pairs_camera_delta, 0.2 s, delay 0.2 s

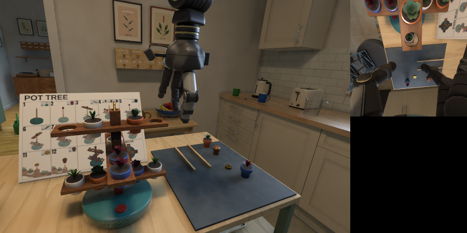R 14 -21 487, -8 94 33, -27 -34 90, 64, tips 0 -44 176, 30 124 158, 0 42 178, -30 123 159. Camera 399, 5 -95 -29

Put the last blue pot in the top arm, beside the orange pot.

position x=+83 y=+37 z=+43 rotation rx=+0.4 ry=-1.0 rz=-0.9 grip=+1 thumb thumb_x=+0 thumb_y=+0 thumb_z=+0 index index_x=+0 index_y=+1 index_z=-1 middle middle_x=+0 middle_y=+1 middle_z=+0 ring ring_x=+0 ring_y=+2 ring_z=-2
